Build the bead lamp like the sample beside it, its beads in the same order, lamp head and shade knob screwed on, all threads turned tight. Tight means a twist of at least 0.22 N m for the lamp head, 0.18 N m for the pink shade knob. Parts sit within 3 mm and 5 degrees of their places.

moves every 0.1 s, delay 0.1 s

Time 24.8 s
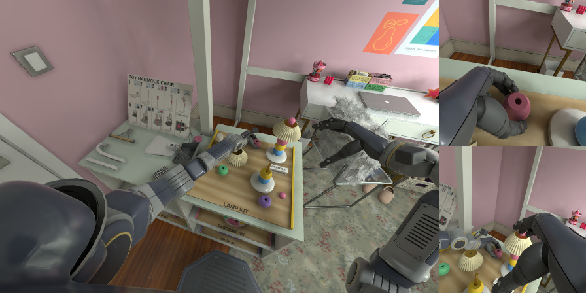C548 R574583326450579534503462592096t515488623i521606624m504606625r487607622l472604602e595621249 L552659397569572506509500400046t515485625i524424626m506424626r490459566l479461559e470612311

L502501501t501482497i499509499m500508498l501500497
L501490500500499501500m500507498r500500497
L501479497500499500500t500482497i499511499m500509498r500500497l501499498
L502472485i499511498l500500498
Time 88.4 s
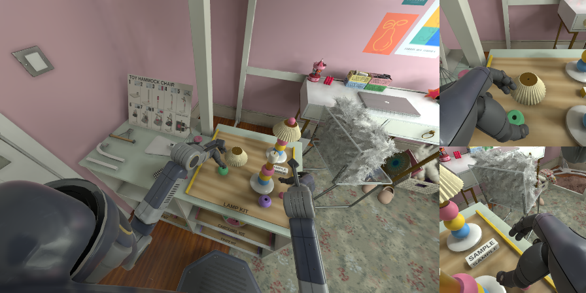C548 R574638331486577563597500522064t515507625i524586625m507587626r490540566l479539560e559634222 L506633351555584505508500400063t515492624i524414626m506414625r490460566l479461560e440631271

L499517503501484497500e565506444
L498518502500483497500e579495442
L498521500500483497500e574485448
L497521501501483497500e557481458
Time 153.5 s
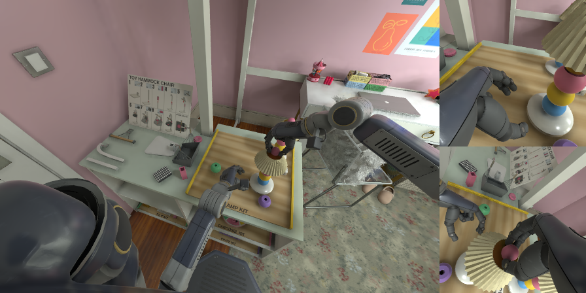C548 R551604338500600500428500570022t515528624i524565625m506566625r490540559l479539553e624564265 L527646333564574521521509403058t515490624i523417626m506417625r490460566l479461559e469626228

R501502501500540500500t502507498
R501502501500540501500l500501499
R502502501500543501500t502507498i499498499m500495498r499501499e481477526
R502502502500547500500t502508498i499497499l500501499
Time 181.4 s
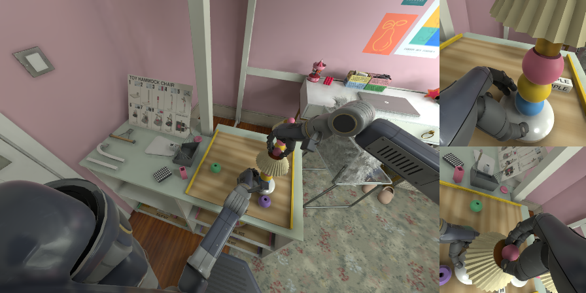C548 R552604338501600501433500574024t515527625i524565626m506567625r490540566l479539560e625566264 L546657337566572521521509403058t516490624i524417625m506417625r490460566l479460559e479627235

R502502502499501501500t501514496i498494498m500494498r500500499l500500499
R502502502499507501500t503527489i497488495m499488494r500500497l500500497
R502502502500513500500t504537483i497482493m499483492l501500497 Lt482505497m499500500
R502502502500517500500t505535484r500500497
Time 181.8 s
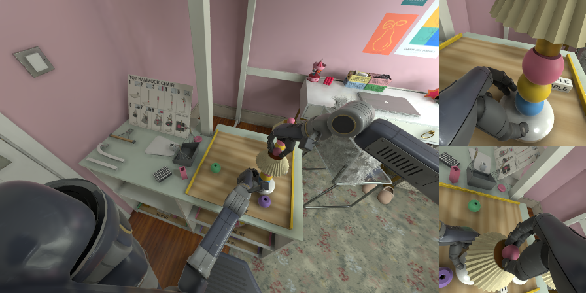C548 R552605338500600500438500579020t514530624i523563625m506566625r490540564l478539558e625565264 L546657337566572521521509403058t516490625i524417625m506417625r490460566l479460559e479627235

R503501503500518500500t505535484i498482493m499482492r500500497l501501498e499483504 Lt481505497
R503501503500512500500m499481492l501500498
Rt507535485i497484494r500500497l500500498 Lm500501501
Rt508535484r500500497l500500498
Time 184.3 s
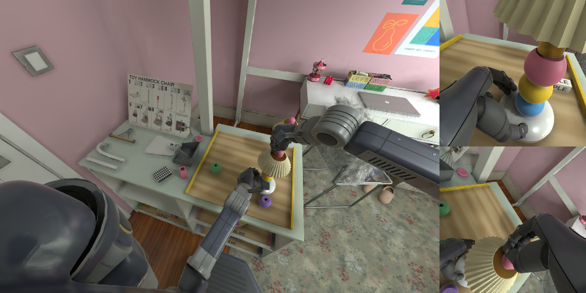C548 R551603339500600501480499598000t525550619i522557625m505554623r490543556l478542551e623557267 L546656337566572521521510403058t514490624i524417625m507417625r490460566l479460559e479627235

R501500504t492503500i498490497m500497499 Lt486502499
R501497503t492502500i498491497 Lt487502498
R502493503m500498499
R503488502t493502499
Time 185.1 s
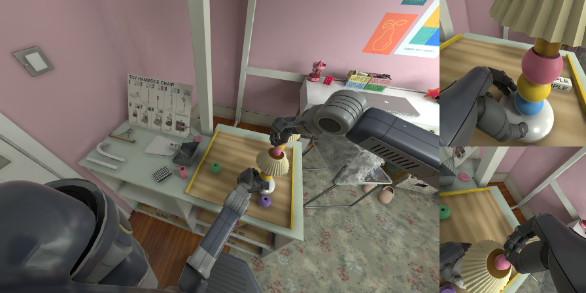C548 R550597341501600500477500597000t519546621i523555625m506553623r490542556l478542551e622555269 L546656337566573521521509403058t515489624i524417625m505416626r490460566l479460559e478627235

R505503499500482500500t499480502i500516501m500515501l500499504e502504497 Lm499502500
R504502498500482500500e501506498 Le493503497
R504502499500482500500r500500502l500500502e500504500 Lt488503499
R505503499499482500500l500500502 Lm499502500
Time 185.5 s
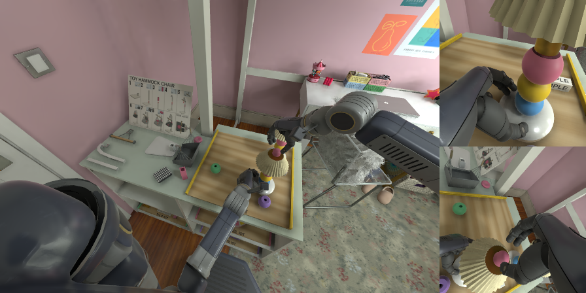C548 R551598339501600501449500586037t515521625i524573625m506574625r490540565l478540557e624560265 L546657337566573521521509403058t515490624i524417625m506416625r490460566l479460559e478627235

R505502500499485501500
hold
R502502501500498500500 Lt488502499
Rl501499501
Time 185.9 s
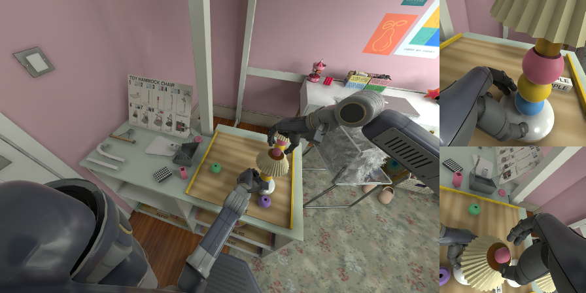C548 R552598338500600500432500574040t515519625i524574626m506574625r490540566l478540558e624564265 L546657337566573520521509403058t516490624i524417625m506416625r490460566l479460559e478627235

hold
Lt489502499
hold
R503502502 Lm499503500
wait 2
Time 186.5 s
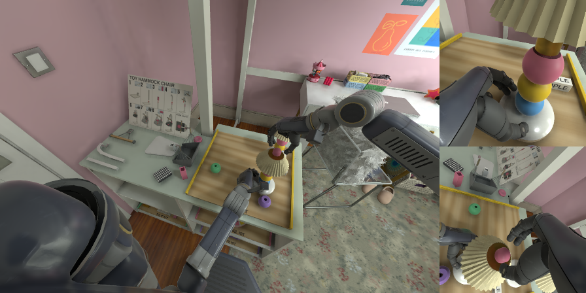C548 R552598338501600500432500573040t515519625i524574626m506574625r490540566l479539559e625564265 L546657337566573520521509403058t516490624i524417625m506416625r490460566l479460559e478627236

hold
R502509501t500502500i500498500m500499500
R501516501t500508499i500496499m500497499r500500499l500500499 Lt489502500
R501517501t500504500i500498500m500499500r500501500l500500501
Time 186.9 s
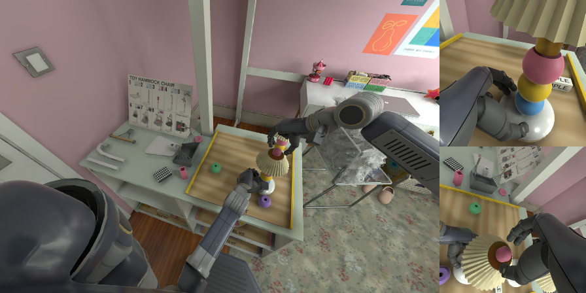C548 R553600338501600501432500573038t515520625i524573626m506574625r490540566l479539559e625564264 L546657337566573520521509403058t516490624i524417625m507416625r490460566l479460559e478627236

R502514501t501510498i500495499m500495499r500500498l500500499
R502509502t500501500i500500501m500500501r500500501l500500501
R502506502t501510498i499495499m500495499r500500499l500500499
R502504502499501500500t502521494i499490497m500490497r500500497l501500497e499491504 Lm498503499
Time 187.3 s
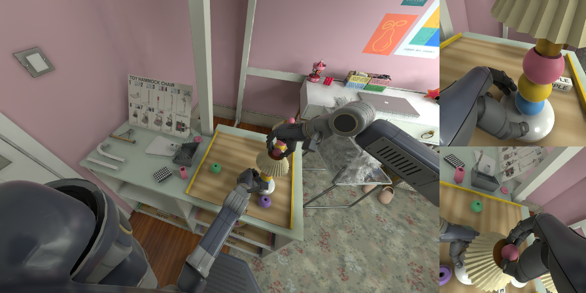C548 R552605338501600501432500573028t516527624i524570625m506571625r490540566l478539559e625567264 L546657337566573520520508402057t516489625i524417625m507416625r490460566l479460559e478627236

Rt504534486i498482494m499483493r500500497l501500497
Rt504535484i498483494m499485494r500500497 Lt489503498
Rt504535483i498481494m499484494r500500497l501501498
Rt504535483l501501498 Lt489504498
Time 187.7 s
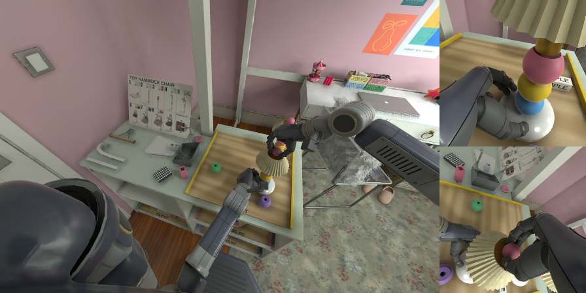C548 R552605338501600500433501574020t516532623i523566624m506567623r490540563l479539556e625566264 L545657337566573520520508402057t516489625i524417625m506416625r490460566l479460559e477628236

Rm500484494r500500497l500500498
Rr500500497l500500498
R502502502500501501500l500500498 Lm499503501
R502502502500506501500
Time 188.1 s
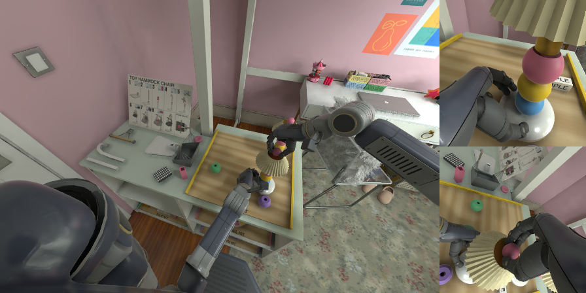C548 R552605338501600500433501574019t516532623i525565625m506566624r490540559l479540553e625566264 L546657337566573520521509403058t516490624i524417625m506417624r490460566l479460559e478627236

R502502502500512500500r500501498l500501498 Lt489503500
R502502503500515500500
R502502503500515500500
R502502503500509500500t508535483m499483493r499501499l500501499 Lt488503499
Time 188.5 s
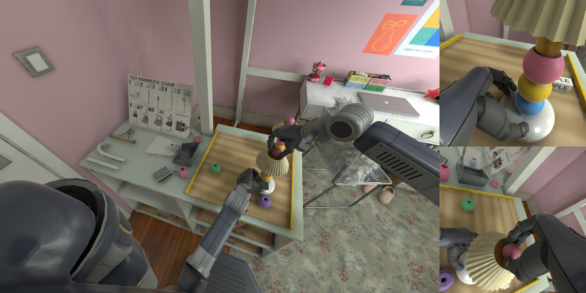C548 R552605338500600500447500585019t513532623i525564624m507567624r490541557l479541551e625565264 L546657337565573521521509403058t516490624i524417625m506417625r490460566l479460559e478627236

Lm498503500
hold
Rt510536482i496484494m499482492r500502499
R503502503500502500500
R503502503500507500500
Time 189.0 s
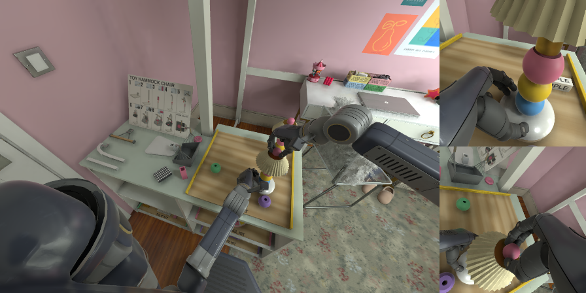C548 R552605338500600500452500588019t512532623i525564624m507567624r490542556l478542551e625564264 L546657337566573521521509403058t516490624i524417625m506417625r490460566l479460559e478627236

R503502503500512500500t511536482e497485507
R503501503500509500500
Rt513536482 Lm498502500
hold
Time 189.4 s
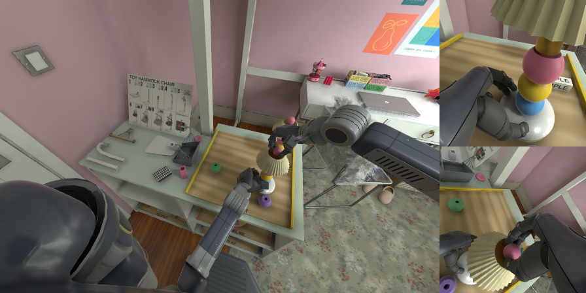C548 R552604337500600500462500592019t513532623i524563624m507568624r490543555l478542551e625560264 L546656337566573521521509403058t516490624i524417625m506417625r490460566l479460559e478627236

hold
R502502502500500500500
Lm499502500
R504502502t505533483m498481491
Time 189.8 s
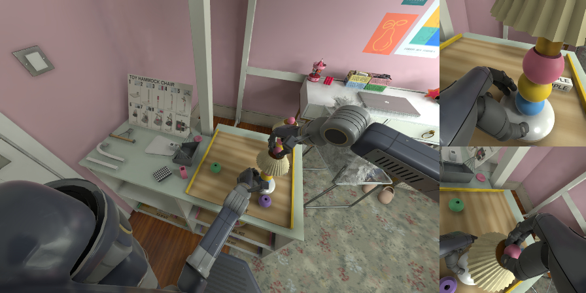C548 R551604337500600500461499592010t523538621i523560623m507567624r490543555l478542551e625560264 L546656337566573521521509403058t516490624i524417625m506417625r490460566l479460559e478627236

Rt495519490i498487495m498482493
Lm498501501
Ri498485495 Lt488502499
Rt497515492 Lt489501499
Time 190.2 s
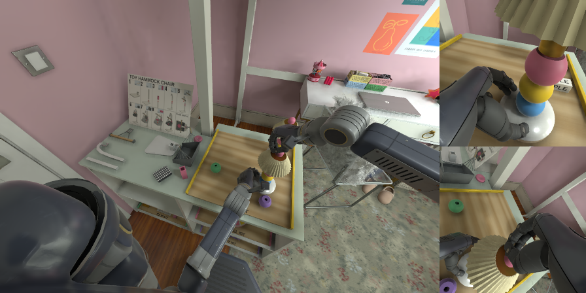C548 R551604337499600501462499592000t524553616i522559623m505558622r490543555l478542551e625560264 L546656337566572521521510403058t516491624i524417625m508417625r490460566l479460559e479627235

Rt494503498i500492497m501494497r500499502l500499501 Lm497501501
Rt492482505i501506501m501507501r500498506l501499503 Lm496501501
Rt491467507i502516502m501515503r500498509l501498507
Rt491465507i501516502m501517503l500499505 Lm496500502
Rt490463506i501511501l500499503
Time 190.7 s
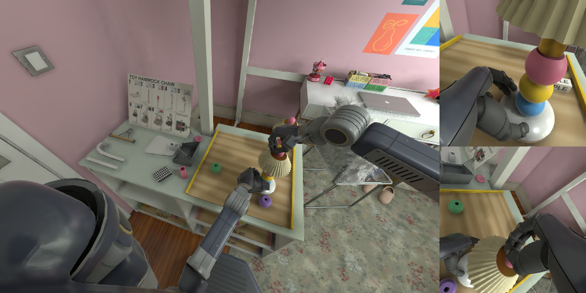C548 R551604337499600501462499592001t523548617i523565625m506564624r490541561l479540554e626560264 L546656337566572521521510403058t516490624i524417625m507417625r490460566l479460559e479627235

Rt492479501m500504500r500500502l500500502
Rt498496501
Rt501504501 Lt489501499m498500501
Ri500499500l500500501
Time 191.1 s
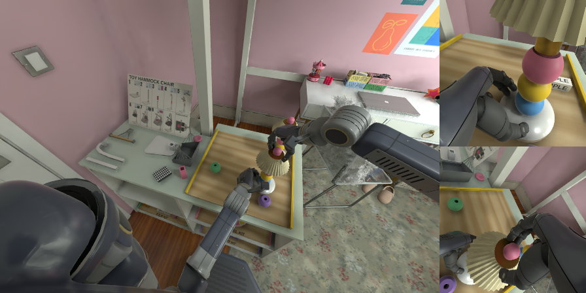C548 R552604337500600501462500592048t513512624i524575626m506575625r490541565l478540558e625560264 L546656337565573521521510403058t516490624i524417625m506417626r490460566l479460559e478627235

Rt501505500
hold
Rl501500501
R502502502500499500500t500503500i500498499m500498500 Lm499499500
R503501504499493500500t501506499i500495499m500497499
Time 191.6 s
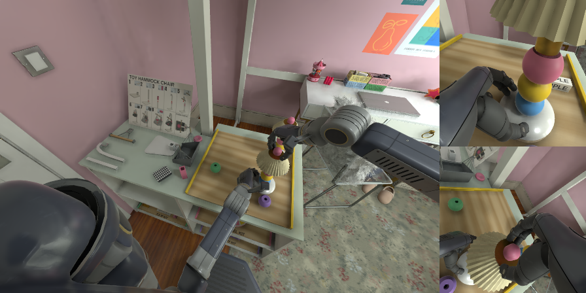C548 R552604337500600500462500592041t515519624i524575626m506575625r490541566l478539559e625560264 L546656337565573521521510403058t516490624i524417625m506417626r490460566l479460559e478627235

R505501505499487500500t500502500i500497500m500497500
R505501504499484500500t501506499i500497499m500497499
R504501503500484500500t501515497i499493498m500493498r500500497l500500497
R503502503500486500500t500501500i500499500m500499500r500499500l500499500
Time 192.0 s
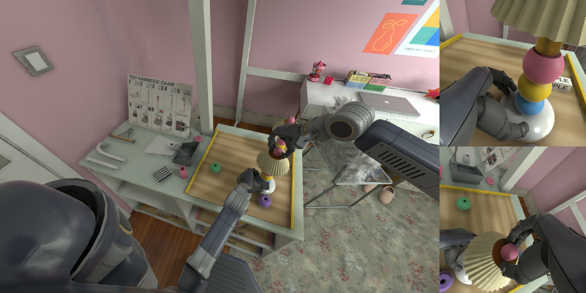C548 R553604338500600500447501585033t515523624i524571625m506571625r490541566l479539559e625562264 L546656337566573521521509403058t516490624i524417625m506417625r490460566l479460559e478627235

R502502502500488500500t500508499i499495500m500496500r500500499l500500499e498499504
R501502503500493501500t501519494i499490498m500492498r500500498l500500498
Rt503531487i498483495m500485494
R502502502r500500497
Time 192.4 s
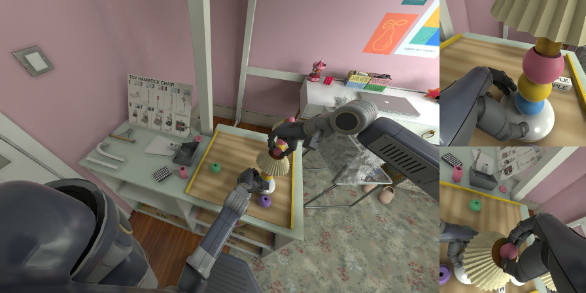C548 R553604338500600500433500574022t516529623i523567625m506566624r490540564l479539558e625565264 L546656337566573521521509403058t516490624i524417625m506417625r490460566l479460559e478627235

R502502502500500500500t503532486i498481494m499487495r500500497l501501498 Lm499500501
Rl501501498
R501502503499501500500r500500497l501501498
R501502503499500500500l500500498
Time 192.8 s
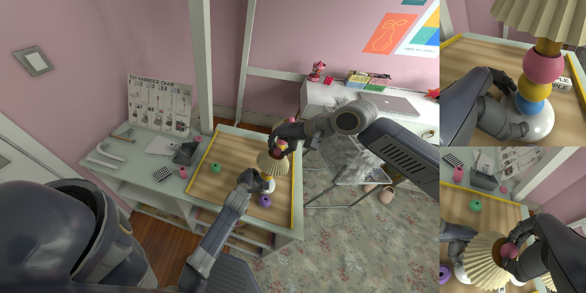C548 R553604338500600500433500574019t516531623i524566625m505564623r490540560l479540555e625565264 L546656337565573521521509403058t516490624i524417625m506417625r490460566l479460559e478627235

R502502502500500500500r500501497l500500498
R502502502500506500500
R502502502500513500500
R503502503500517500500r499501499l500501499e499483503
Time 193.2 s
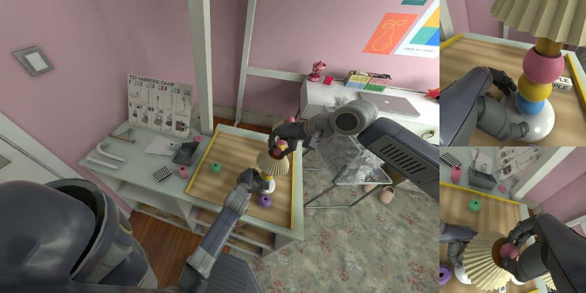C548 R553604338500600500434500576019t516530623i524566625m505563623r490541558l479540553e625564264 L546656337565573521521509403058t516490624i524417625m506417625r490460566l479460559e478627235

R504502503500516500500
R504502503500510500500
Rt507531486r500501499l500501499
hold
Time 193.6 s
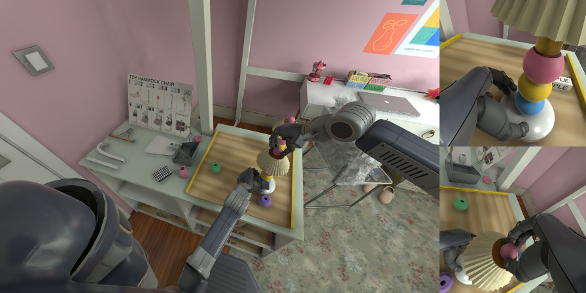C548 R553603338500600500454500589018t512531623i525565625m505563624r490542557l478541551e626561263 L546656337566573521521509403058t517489624i524417625m506416625r490460566l479460559e479627236

hold
R504502503499507500500t509532486
R505503503499512500500 Lt488501499
R505503503500509499500
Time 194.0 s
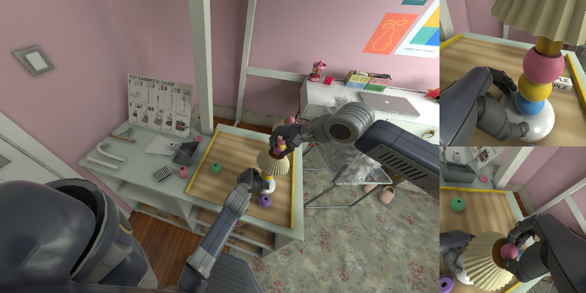C548 R553604338500600500460500592018t512531623i525565625m505563624r490543556l478542551e626560263 L546656337566573521521509403058t516489624i524417625m506416625r490460566l479460559e479627236

Lm498500501
Rt511531486i495482493r500501500 Lt488502500
hold
R505503503499502500500
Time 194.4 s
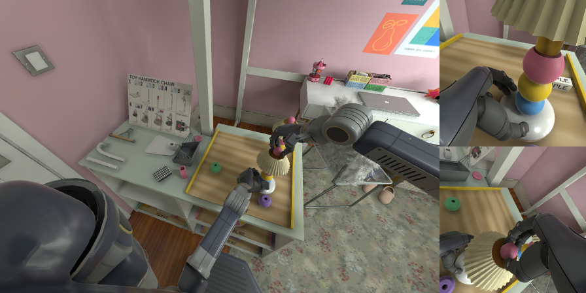C548 R554604338500600500464500593018t512531623i524566625m505562623r490543556l478542551e625559264 L546656337566573521521509403057t516489625i524417625m506417626r490460566l479460559e479627236

R503503502499507500500e496489507
R502502502500512500500t510531486i497479493m501492497
R502502502500509500500 Lt488502498
hold
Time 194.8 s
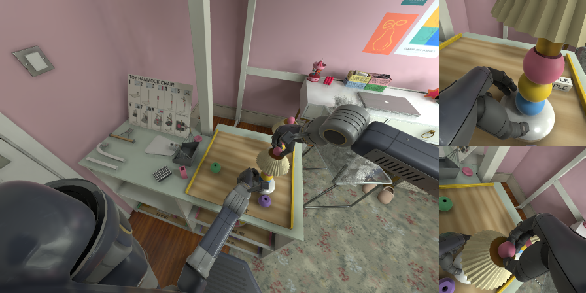C548 R554604338500600500475500597015t515532623i523567625m506558622r490543556l478542551e625557264 L546656337566573520521509403057t516489625i524417625m506417626r490460566l479460559e478627236

Ri497478492m500496498
hold
Rt507523491i498483495m500497499 Lt488502499
Rt502508498i501494499m500500501
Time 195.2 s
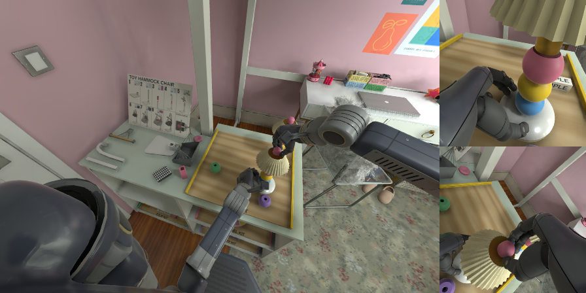C548 R554604338500600500476500597014t516533623i521567625m506557621r490543556l478542551e625557265 L545656337565573521521509403058t516490624i524417625m506417625r490460566l479460559e478627236

R499503502499499500500t499499500i501501500m500502501
Rt499498500i501502500m500503500
R499503501t500497500i500503500m500505500
Rt500496500i500504500m500505500 Lm499499500
R500502501500498501500t501492501i500505500m500511502r500498503l500498503 Lt488502499
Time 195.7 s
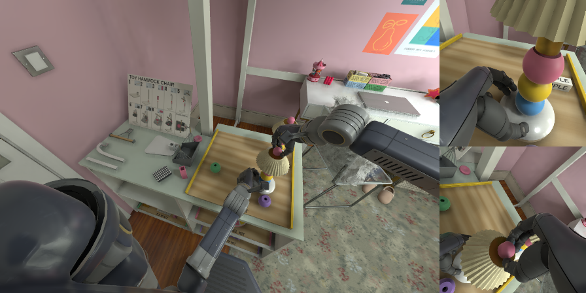C548 R554604338501600500476500597020t514529623i523570626m506560622r490543556l478542551e625557265 L546656337565573521521509403058t516490624i524417625m506417625r490460566l479460559e478627235

R500502501500492501500t501492501i501502500m500512503r500499503l500499503
R501502502500485500500t500495501i501500500r500498506l501498506
R502502502500482500500m500503502r500499503l501499503 Lt487503499
R502502502499481500500e500502501
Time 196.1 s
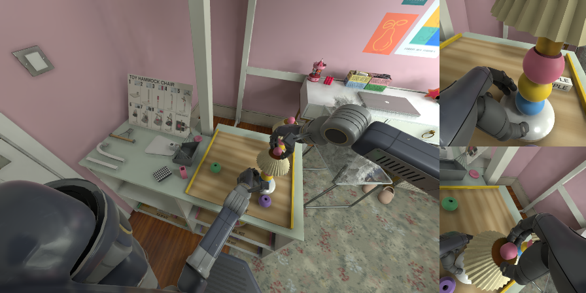C548 R554604338500600500464500593036t515521624i524573626m506572625r490542559l478541554e625559264 L546656337566573520521509403058t516489624i524417625m507416625r490460566l479460559e478627236

R501502502499480500500m500499500r500500502l500500502 Lm498499501
R500502502500480500500
R500502501500481500500
R501502501500482500500r500500502l500500502
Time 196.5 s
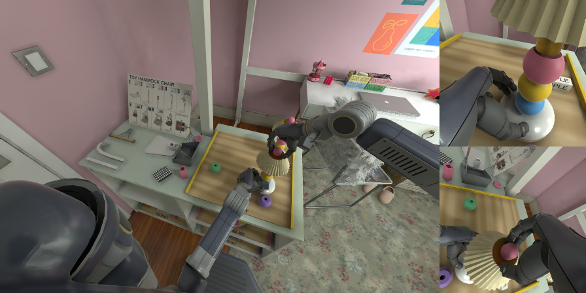C548 R553604338501600500438501579036t515521624i524572626m506572625r490541563l478540557e625563263 L546656337566573520521509403058t516490624i524417625m506417625r490460566l479460559e478627236

R502502502500489501500r500500502
hold
Rr500499501
Rr500499501l501499501
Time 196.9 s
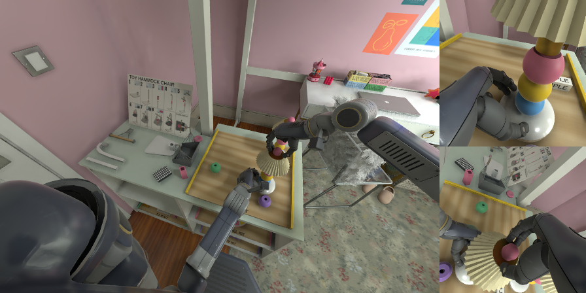C548 R553604338500600500426500567036t515521624i524572626m506572625r490541565l478540559e624566264 L546656337566573521521509403058t516490625i524417625m506417625r490460566l479460559e478627235

Rt500504500i500495500m500496500
Rt500505500i500494500m500495500
R502503502i500494500m500495500
Rt500504500i500494500m500495500e499492503
Rt500504500i500494500m500495500
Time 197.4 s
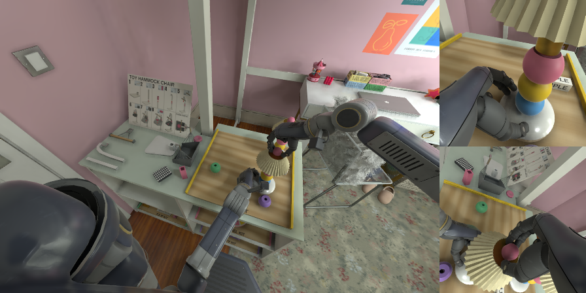C548 R553604338500600500426500567026t515526624i524567626m506567625r490540566l479539560e624566264 L546656337566573521521509403058t516490625i524417625m506417625r490460566l479460559e478627235

Rt500504500i500499500m500495500
Rt500504499i499496499m500498499l500500499 Lt487504498
Rt501514496i498491497m500493497r500501498l500500498
Rt502524491i498486495m500488494r500500497l501500497
Rt503527490i498484495m500486494
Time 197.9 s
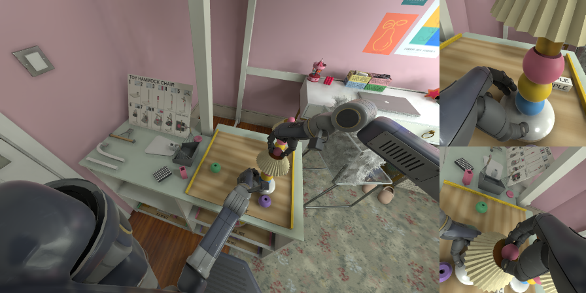C548 R553604338500600500426500567023t515528624i524565626m506565626r490540566l479539560e625566264 L546656337566573521521509403058t516490624i524417625m506417625r490460566l479460559e478627235

Rr500500497l501501497 Lt487503499
Ri497484495r500500497
Rm499486494l500500497
Rr500500497l500500498
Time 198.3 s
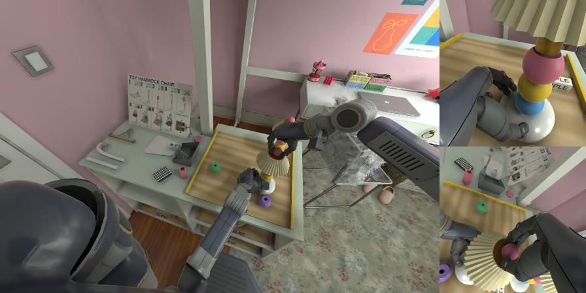C548 R553604338500600500426500567020t516530624i525564626m507565625r490540562l479540556e625566264 L546656337565573521521509403058t516490624i524417625m506417625r490460566l479460559e478627235

Lt487502499
Rr500501497l500501498
R502502502500502500500
R502502502500508500500
R502502502500515500500r499501498l500501499
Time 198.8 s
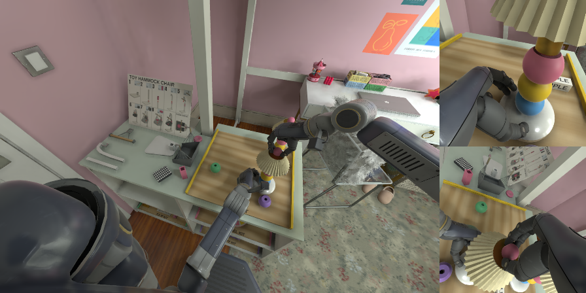C548 R553604338500600500427500568020t515529624i524563626m507564625r491541558l479540553e625566264 L546656337566573521521509403058t516490624i524417625m506417625r490460566l479460559e478627235

R503502502500518500500
R504502502499518500500e500481502
R504502503499512500500
Rt508526490i497486495r500502499l500501499
